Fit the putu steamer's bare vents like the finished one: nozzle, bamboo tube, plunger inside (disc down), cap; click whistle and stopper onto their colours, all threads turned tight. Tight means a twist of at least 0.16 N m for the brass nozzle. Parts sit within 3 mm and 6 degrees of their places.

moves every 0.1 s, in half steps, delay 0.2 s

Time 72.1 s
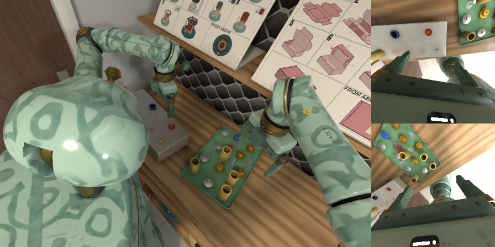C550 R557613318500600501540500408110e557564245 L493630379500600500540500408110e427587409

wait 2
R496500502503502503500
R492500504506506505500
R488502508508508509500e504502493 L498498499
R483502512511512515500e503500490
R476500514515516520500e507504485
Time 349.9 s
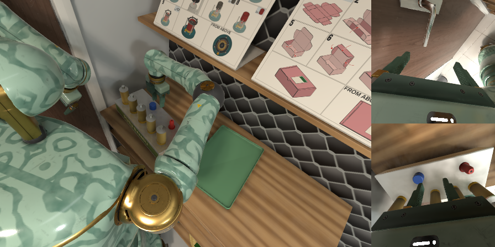C550 R484655408499600501564501423048e525593352 L396626377438575524560565453110e373540367

R567486415
R567488415
R567490415
R568490414
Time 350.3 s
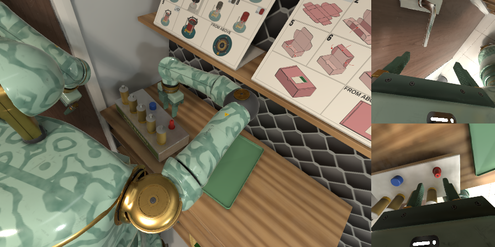C550 R498651391499600501564502424048e545587339 L396626377438575524560565453110e373540367

R568488414
R566488417
R561490423
R552492434
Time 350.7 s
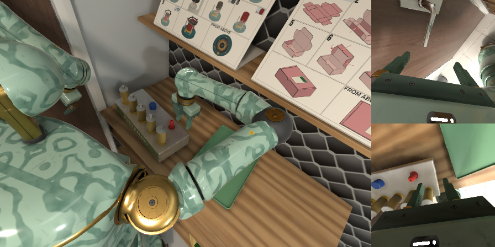C550 R513649373499600502564502423048e559586321 L396626377438575524560565453110e373540367

R537494452
R521496471
hold
R501500496
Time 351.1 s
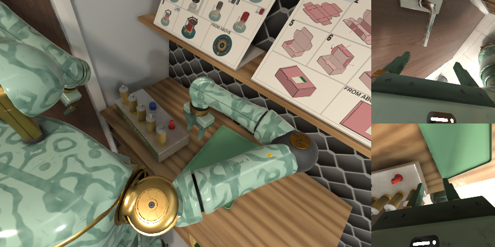C550 R522647361499600501564501423048e567587305 L396626377438575524560565453110e373540367

hold
hold
hold
hold
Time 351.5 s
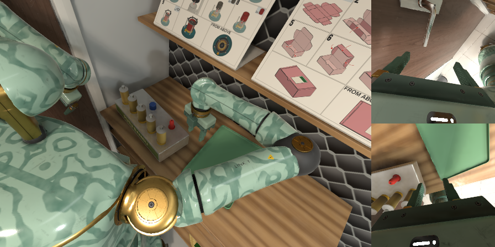C550 R523647360500600501564501423048e568587303 L396626377438575524560565453110e373540367

hold
hold
hold
hold
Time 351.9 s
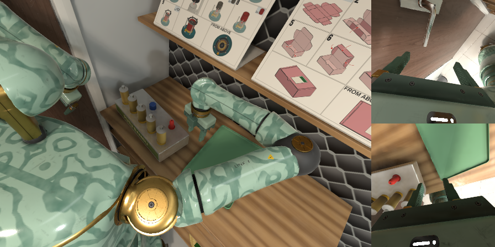C550 R523647360500600500564501423048e568587303 L396626377438575524560565453110e373540367

done
